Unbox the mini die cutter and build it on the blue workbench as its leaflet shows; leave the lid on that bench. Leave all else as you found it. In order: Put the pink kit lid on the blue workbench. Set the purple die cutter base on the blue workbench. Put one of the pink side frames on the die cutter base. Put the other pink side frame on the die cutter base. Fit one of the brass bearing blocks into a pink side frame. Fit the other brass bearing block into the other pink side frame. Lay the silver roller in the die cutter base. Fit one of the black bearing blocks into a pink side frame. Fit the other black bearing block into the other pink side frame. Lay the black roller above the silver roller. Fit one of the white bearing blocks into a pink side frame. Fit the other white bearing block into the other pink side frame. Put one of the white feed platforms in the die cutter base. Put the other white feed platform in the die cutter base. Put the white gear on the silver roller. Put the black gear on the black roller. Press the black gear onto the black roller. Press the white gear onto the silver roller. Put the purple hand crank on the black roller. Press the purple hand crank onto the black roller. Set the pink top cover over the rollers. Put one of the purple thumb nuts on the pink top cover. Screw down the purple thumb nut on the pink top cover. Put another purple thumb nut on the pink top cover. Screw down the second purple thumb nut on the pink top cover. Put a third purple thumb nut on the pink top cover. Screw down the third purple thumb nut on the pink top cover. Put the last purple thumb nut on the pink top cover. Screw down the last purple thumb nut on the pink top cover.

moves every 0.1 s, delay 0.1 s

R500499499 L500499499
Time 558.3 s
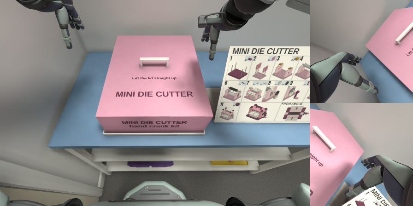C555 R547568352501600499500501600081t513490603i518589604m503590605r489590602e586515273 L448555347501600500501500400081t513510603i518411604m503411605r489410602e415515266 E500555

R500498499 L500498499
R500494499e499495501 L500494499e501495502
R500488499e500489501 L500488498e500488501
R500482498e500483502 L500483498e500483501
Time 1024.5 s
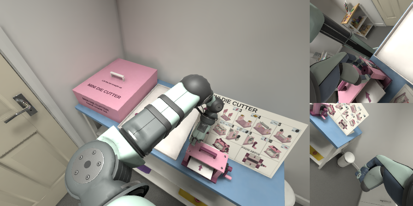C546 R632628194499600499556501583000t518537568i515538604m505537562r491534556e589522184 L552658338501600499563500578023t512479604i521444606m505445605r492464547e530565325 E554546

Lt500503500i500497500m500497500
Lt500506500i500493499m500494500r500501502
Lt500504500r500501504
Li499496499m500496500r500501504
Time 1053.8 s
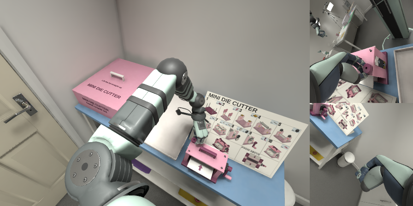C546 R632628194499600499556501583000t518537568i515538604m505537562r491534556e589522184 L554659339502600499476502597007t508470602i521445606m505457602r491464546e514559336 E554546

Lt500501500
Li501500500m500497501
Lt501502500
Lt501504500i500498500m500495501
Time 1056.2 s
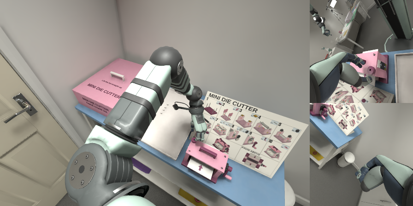C546 R632627194499600499556501583000t518537568i515538604m505537562r491534556e589522184 L550650342502600499464501593038t512486604i520435605m505435605r492467556e508550337 E554546

L477500516500482500500
L477500517500481500500
L477500516500482500500
L477500516500482500500
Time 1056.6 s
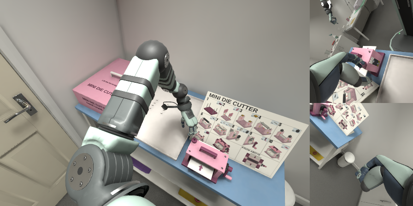C546 R632627194499600499556501583000t518537568i515538604m505537562r491534556e589522183 L541650349502600500440501580038t512486604i520435605m505435605r492467556e499547340 E554546

L477499516500481500500
L477499516500481500500
L477500516500482500500
L477500516500482500500
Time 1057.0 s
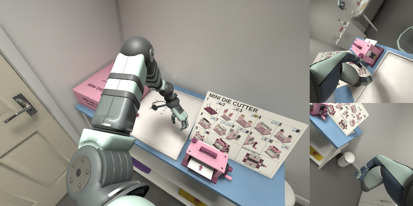C546 R632627194499600499556501583000t518537568i515538604m505537562r491534556e590522184 L531650357502600500420501561038t512486604i520435605m505435605r492467556e489546342 E554546

L477499516500482500500
L477499515500481500500
L477499516500481500500
L478500516500482500500
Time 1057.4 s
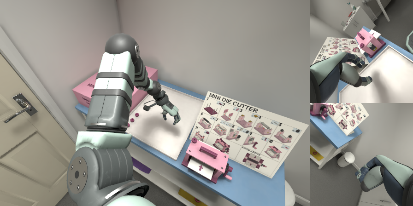C546 R632627194499600499556501583000t518537568i515538604m505537562r491534556e590522183 L522650364501600500407501536038t512486604i520435605m505435605r492467556e479545343 E554546

L478500516500482500500
L477499516500482500500
L477499516500482500500e479499498
L478500516500481500500e480500498
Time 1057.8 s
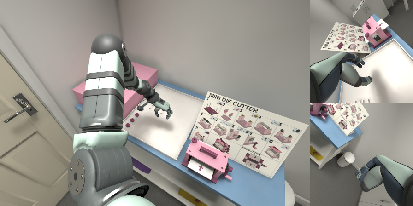C546 R632627194499600499556501583000t518537568i515538604m505537562r491534556e590522183 L512650372501600500400501510038t512486604i520435605m505435605r492467556e470544342 E554546

L478503515500481500500e483502499
L477505515500482501500
L478509516500482501500
L478512516500481500500
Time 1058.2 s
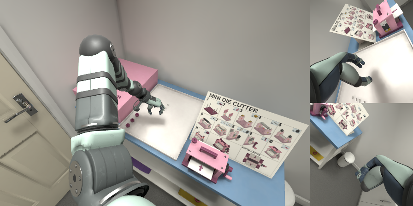C546 R633627194499600499556501583000t518537568i515538604m505537562r491534556e590522184 L503652379500600500402500482038t512486604i520435605m505435605r492467556e463546342 E554546

L478514516501481500500
L477514516501482500500
L477514516500482500500
L478514516500482500500
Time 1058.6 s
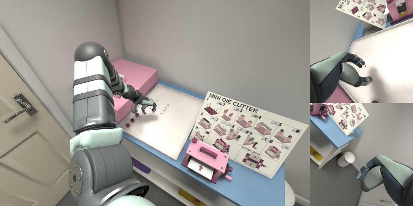C546 R633627194499600499556501583000t518537568i515538604m505537562r491534556e590522183 L493659387500600501411500455038t512486604i520435605m505435605r492467556e458552343 E554546

L478514515500482500500
L478514515500481500500
L478514516500481500500
L479514516500482500500
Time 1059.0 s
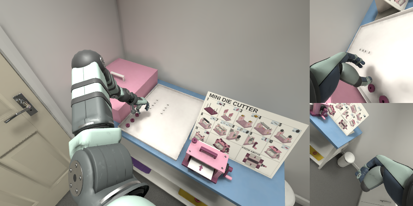C546 R633627194499600499556501583000t518537568i515538604m505537562r491534556e590522183 L484665394500600500427500432038t512486604i520435605m505435605r492467556e453558343 E554546

L479514515500482500500
L480513514501483500500
L484510511501487500500e491514499
L488507508500491500500e492511498
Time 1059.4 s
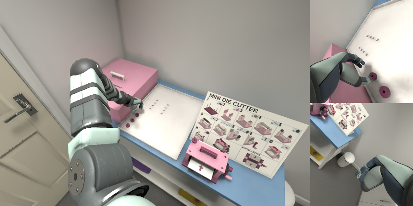C546 R633627194499600499556501583000t518537568i515538604m505537562r491534556e590522183 L476671400500600500445500417038t512486604i520435605m505435605r492467556e449565343 E554546

L494502503500495500500e496505499
L499499500
hold
hold
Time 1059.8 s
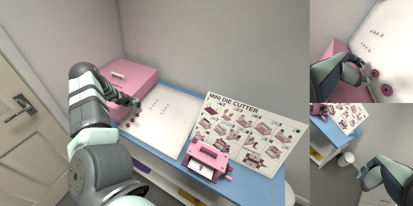C546 R633627194499600499556501583000t518537568i515538604m505537562r491534556e590522184 L474672402500600500449500414038t512486604i520435605m505435605r492467556e448566343 E554546

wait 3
L500498498
hold
L500498498
hold
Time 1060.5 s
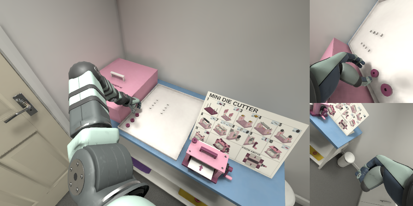C546 R633627194499600499556501583000t518537568i515538604m505537562r491534556e590522184 L474672401500600500449500414038t512486604i520435605m505435605r492467556e449565343 E554546

hold
L500508499
L501517499
L499520498
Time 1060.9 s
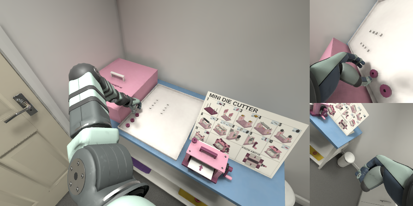C546 R633627194499600499556501583000t518537568i515538604m505537562r491534556e590522184 L475675401500600500449500414038t512486604i520435605m505435605r492467556e447570343 E554546

L499518499
L499516499
L499513499
L501507499
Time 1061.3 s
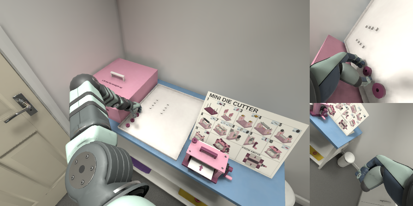C546 R633627194500600499556501583000t518537568i515538604m505537562r491534556e590522183 L474683401500600500449500414038t512486604i520435605m505435605r492467556e446577343 E554546

hold
hold
Lt500498500i500502500m500501500
Lt500495500i500505500m500505500
hold
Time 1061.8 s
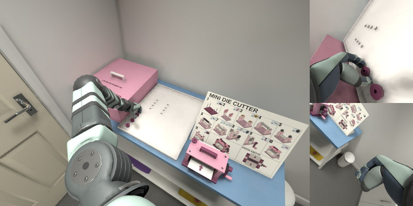C546 R633627194499600499556501583000t518537568i515538604m505537562r491534556e590522184 L474684401500600500449500414037t512485604i520436605m505435605r492467556e447578343 E554546

Lt500496500i500505500m500505500
Lt500496500i500505500m500505500
Lt500496500i500505500m500504500
Lt500496500i500505500m500505500
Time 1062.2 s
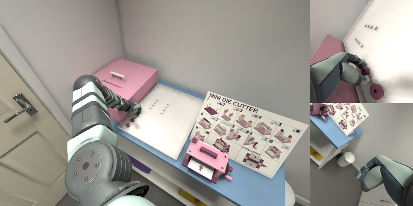C546 R633627194499600499556501583000t518537568i515538604m505537562r491534556e590522183 L474684401500600500449500414025t512480604i520442605m505442605r492467556e447578343 E554546

Lt500496500i500505500m500505500
Lt500501500i500500499m500505500
Lt501496499i500502499m500500499
Lt501491498i499503499m500501499r500499498
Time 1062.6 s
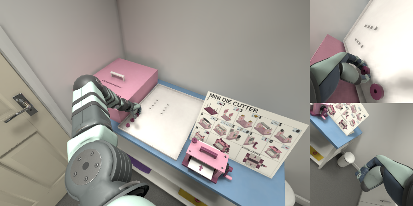C546 R633627194499600499556501583000t518537568i515538604m505537562r491534556e590522184 L474684401500600500449500414022t512480605i520445605m505446606r492467556e447578343 E554546

Lt501487497i499505499m500502498r500500497
Lt501491498i499504499m500503499
Li499505499m500504499r500500498
Lr500500498
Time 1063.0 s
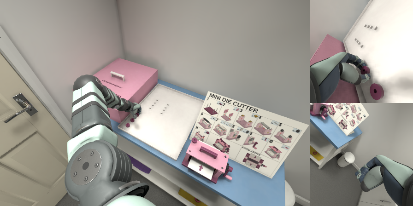C546 R633627194499600499556501583000t518537568i515538604m505537562r491534556e590522184 L474684401500600500449500414020t513478604i520445605m505444605r492467553e447578343 E554546

Li499506499r500500498
Lt500491498r500500498
L499498499r500500498
L499490499r500500498
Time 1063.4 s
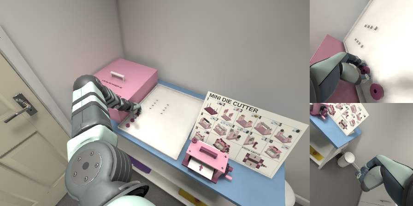C546 R633627194499600499556501583000t518537568i515538604m505537562r491534556e590522184 L474684401500600500449500414020t512478604i520445606m505445605r492466551e447578343 E554546

Re500500500 L500482498r500500498e492488496
L502478493t501490497m500504498r500499498e502478500
L502476489e513468504
L503474483500499500500e517463503
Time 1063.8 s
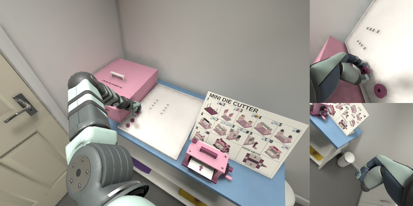C546 R633627194500600499556501583000t518537568i515538604m505537562r491534556e591522183 L475677400500600500449500414020t512478604i520445606m505445605r492466548e447569343 E554546

L504470474500497500500i499506498r499499499
L505465466500497500500t501489498m500505499
L505463462500497500500i499507498
L505463462500497500500r500499500e524454489
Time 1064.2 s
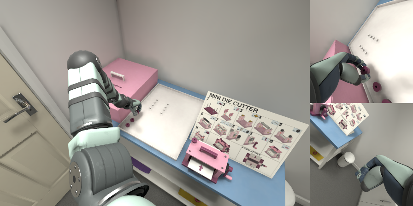C546 R633627194499600499556501583000t518537568i515538604m505537562r491534556e590522183 L477663388500600501451501413020t512478604i520445605m505445605r491465547e455549341 E554546

L506465464499497501500e527458488
L507470467499497501500e528465487
L506476474e525475489
L503484483500499500500e517484492
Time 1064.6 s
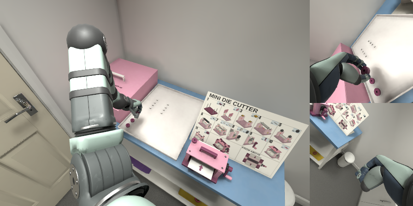C546 R633627194499600499556501583000t518537568i515538604m505537562r491534556e590522184 L481649374499600500455500411020t512478605i520446605m505445605r491464547e466533336 E554546

L500492492
L499498497
hold
hold
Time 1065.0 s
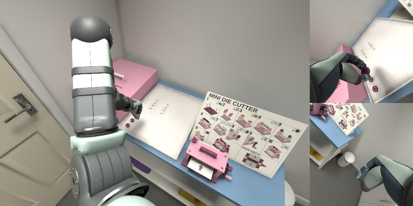C546 R633627194499600499556501583000t518537568i515538604m505537562r491534556e590522184 L481646371499600500456500410020t512478605i520446605m505445605r491464547e468531335 E554546

hold
hold
L500500499
hold
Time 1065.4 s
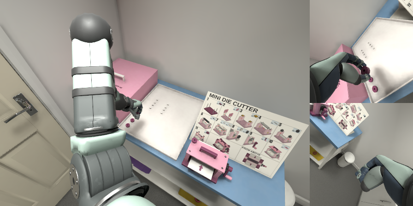C546 R633627194499600499556501583000t518537568i515538604m505537562r491534556e590522184 L481647371499600500456500410020t512478605i520446605m505445605r491464547e467532335 E554546

hold
hold
B502497500
B505491500
L501499499 B510484500
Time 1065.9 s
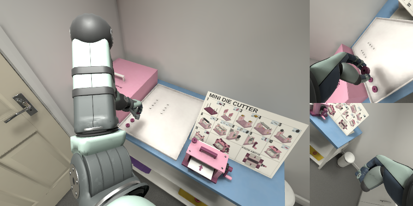C546 R633627194500600499556501583000t518537568i515538604m505537562r491534556e592522183 L482647371500600500456500410020t512478605i520446605m505445605r491464547e469532334 E554546

L503498498500500500500 B514476500
B519468500
B523461500
B527456500
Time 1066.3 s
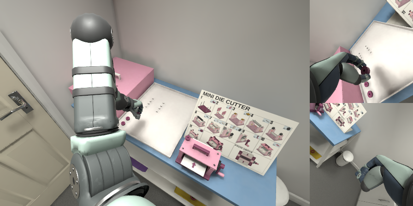C546 R633627194500600499556501583000t518537568i515538604m505537562r491534556e594523182 L482647371500600500456500410020t512478605i520446605m505445605r491464547e472531333 E554546

B529451500
B532446501
B534443501
L500499498 B535441500
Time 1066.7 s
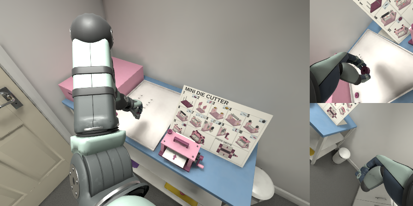C546 R633627194500600499556501583000t518537568i515538604m505537562r491534556e594522182 L482647371500600500456500410020t512478605i520446605m505445605r491464547e472532333 E554546

B535440500
B535440500
B535441500
B534444500
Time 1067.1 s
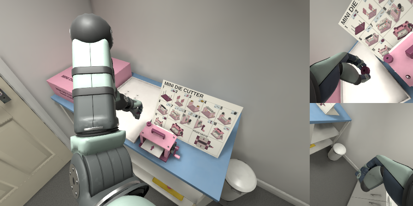C546 R632628194499600499556501583000t518537568i515538604m505537562r491534556e593522182 L481647371500600500456500410020t512478605i520446605m505445605r491464547e471532333 E554546

B532447501
B530450501
B526455500
B523461500
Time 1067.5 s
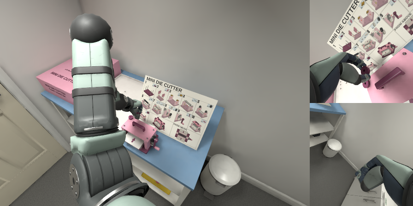C546 R632628194499600499556501583000t518537568i515538604m505537562r491534556e591522182 L481647371499600500456500410020t512478605i520446605m505445605r491464547e469532334 E554546

B519468500
B515475500
B510482500
Lt502489497i500506498 B506490500
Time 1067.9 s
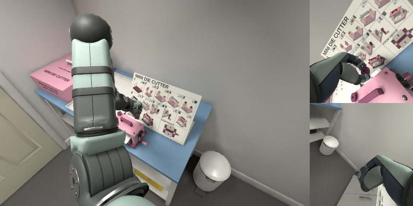C546 R632628195499600499556501583000t518537568i515538604m505537562r491534556e589522184 L481647372499600500456500410020t512478605i520446605m505445605r491464547e467532335 E554546

hold
hold
hold
hold
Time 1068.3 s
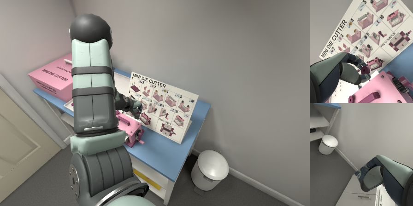C546 R632627194500600499556501583000t518537568i515538604m505537562r491534556e590522183 L481647371500600500456500410020t513478604i521446605m505445605r491464547e467532335 E554546

hold
hold
hold
hold
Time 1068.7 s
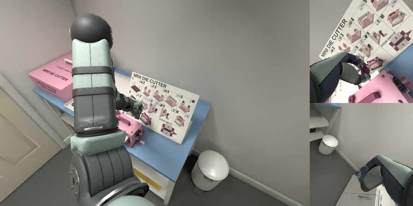C546 R633628194499600499556501583000t518537568i515538604m505537562r491534556e590522184 L481647371500600500456500410020t513478604i521446605m505445605r491464547e467532335 E554546

hold
L499505491
L500510483
L501511481
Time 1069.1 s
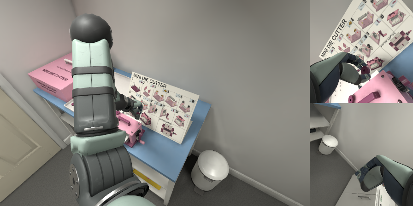C546 R633627194499600499556501583000t518537568i515538604m505537562r491534556e590522183 L481648369500600500456500410020t513478604i521446605m505445605r491464547e467533336 E554546

L501509483
L500505490
hold
hold
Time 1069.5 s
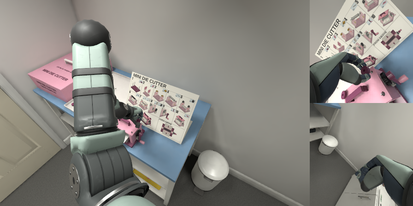C546 R633627194499600499556501583000t518537568i515538604m505537562r491534556e590522184 L482652364500600500456500410020t513478604i521446605m505445605r491464547e465535337 E554546

L499499499
hold
L500502499500502500500
L500504500500505500500
L500505500500507500500
